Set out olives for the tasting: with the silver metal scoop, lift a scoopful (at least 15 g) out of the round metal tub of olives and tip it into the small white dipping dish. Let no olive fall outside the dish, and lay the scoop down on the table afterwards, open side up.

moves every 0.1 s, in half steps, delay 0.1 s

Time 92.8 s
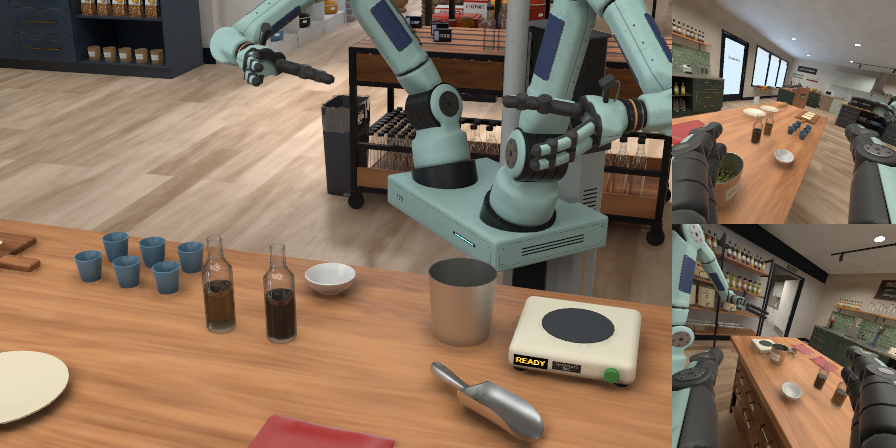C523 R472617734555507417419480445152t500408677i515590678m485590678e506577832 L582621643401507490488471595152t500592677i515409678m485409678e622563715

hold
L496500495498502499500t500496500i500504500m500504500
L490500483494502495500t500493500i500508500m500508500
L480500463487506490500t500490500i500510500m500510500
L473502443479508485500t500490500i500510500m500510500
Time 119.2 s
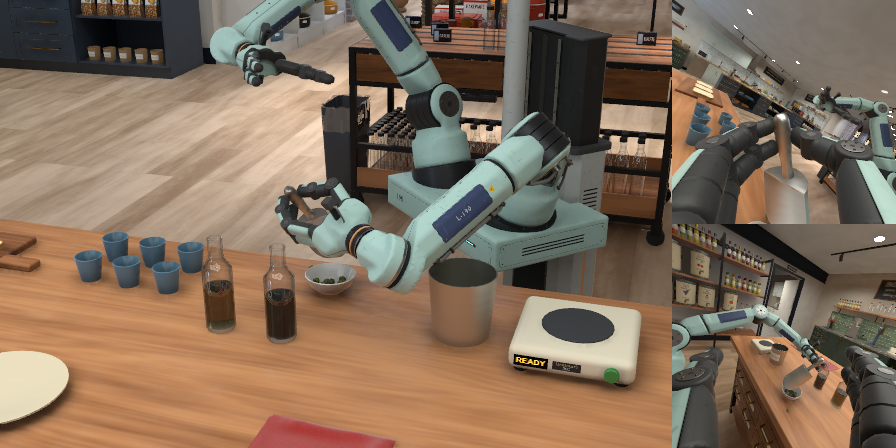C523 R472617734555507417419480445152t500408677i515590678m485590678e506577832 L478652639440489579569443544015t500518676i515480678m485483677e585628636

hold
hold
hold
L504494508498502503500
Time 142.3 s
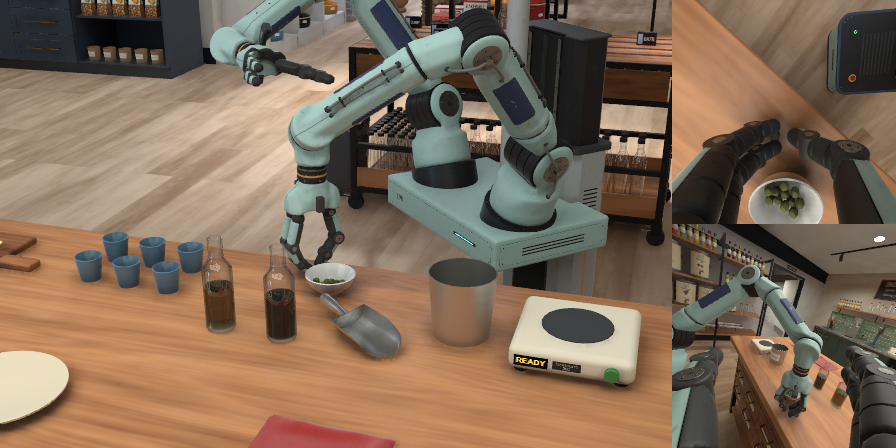C523 R472617734555507417419480445152t500408677i515590678m485590678e506577832 L482698672497600498591503542007t500516676i515486678m485486677e563589675

hold
hold
hold
Lm500500501
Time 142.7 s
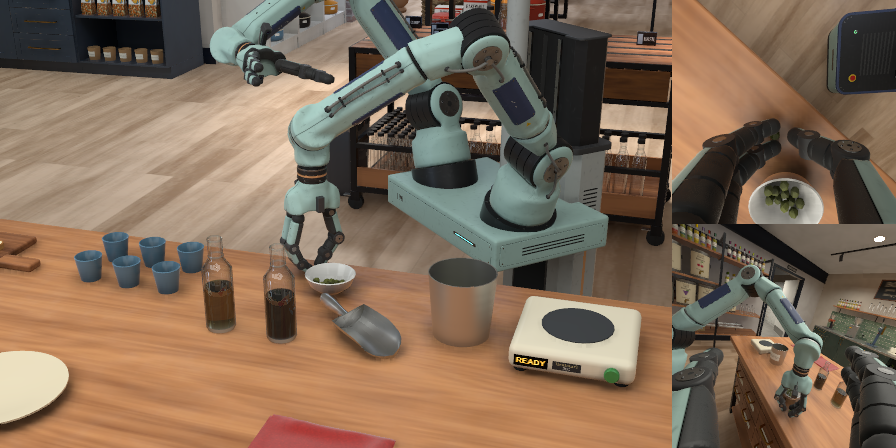C523 R472617734555507417419480445152t500408677i515590678m485590678e506577832 L482699672497600498591503542007t500516676i515486678m485485677e563589675

Lm500501501
hold
hold
hold
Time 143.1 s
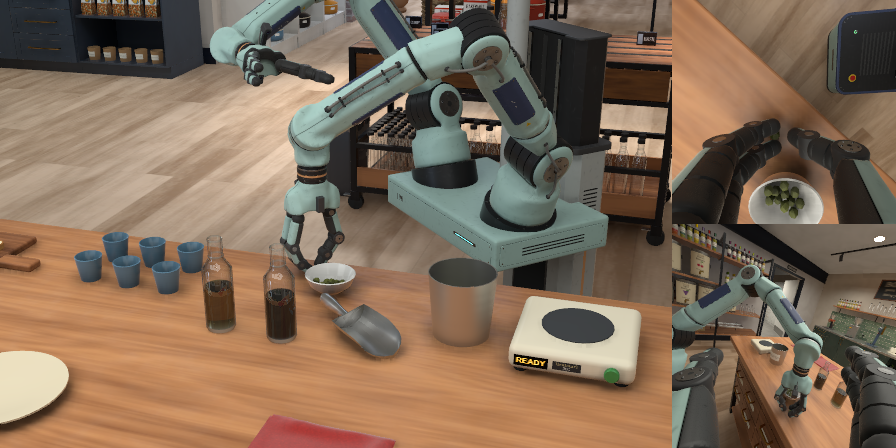C523 R472617734555507417419480445152t500408677i515590678m485590678e506577832 L482698672497600498591503542007t500516676i515486678m485486678e563589675

hold
hold
hold
hold
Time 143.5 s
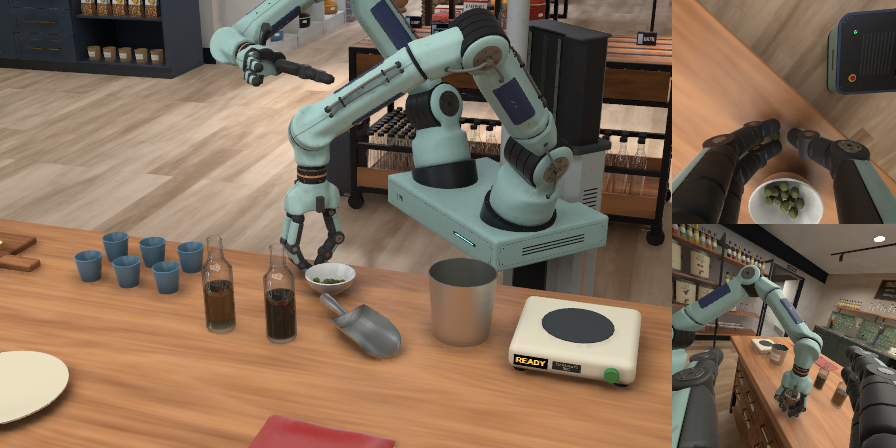C523 R472617734555507417419480445152t500408677i515590678m485590678e506577832 L482698672497600498591503542007t500516676i515486678m485486678e563589675

hold
hold
Lm500499500
hold
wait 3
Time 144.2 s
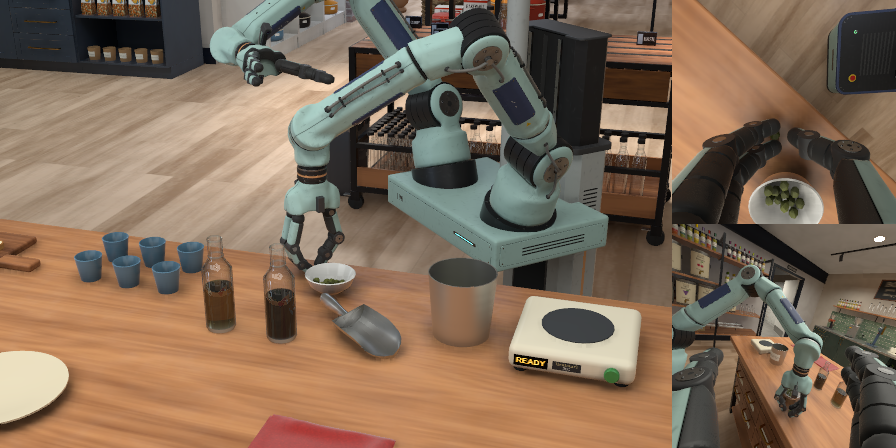C523 R472617734555507417419480445152t500408677i515590678m485590678e506577832 L482698672497600498591503542007t500516676i515486678m485486678e563589675

hold
hold
hold
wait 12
L500496500m500500499
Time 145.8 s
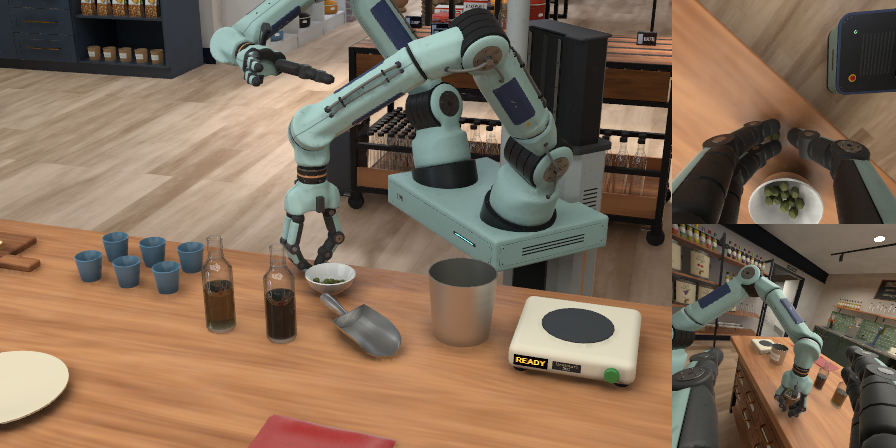C523 R472617734555507417419480445152t500408677i515590678m485590678e506577832 L482698672497600498591503542007t500516676i515486678m485486678e563589675

L500492500e506500495
L500486500
L500484500m500500501
L500480500
